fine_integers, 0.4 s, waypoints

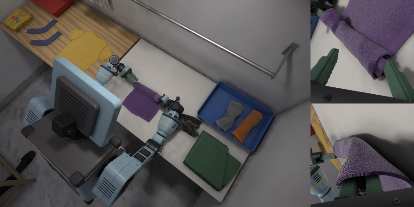R 573 -49 42, 6 86 -51, -11 -50 -86, 10. L 561 168 79, -4 -84 -55, -30 53 -79, 74. Base. Camera 202 -385 1267, 25 25 -94, 61 -79 -5
57255,-4855,4242,-21016,1544,65,1040,56138,16823,7884,3729,-25925,13901,7381,0,0,0

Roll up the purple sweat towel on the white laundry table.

57252,-4866,4250,-21043,1540,61,815,56134,14837,7544,10529,-21303,11928,8382,0,-6,0
